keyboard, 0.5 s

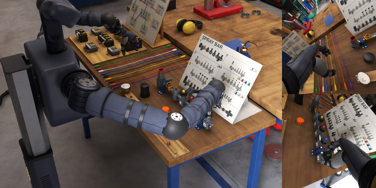R 250 1031 1393, 0 100 -1, 11 1 99, 27, tips 15 25 124, 24 67 125, 7 68 125, -10 40 61, -21 39 55. L -103 923 1823, 0 100 0, -80 0 -61, 60, tips 15 -9 124, 24 -84 125, 6 -85 126, -10 -40 66, -21 -39 60. Base. Camera 1985, -3 55 84, 100 5 0

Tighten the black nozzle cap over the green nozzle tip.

R> f1 e43 x16 thumb 1 6 -1 index 0 -2 0 middle -1 -3 0 ring 0 1 -4 little -1 1 -3 L> x1
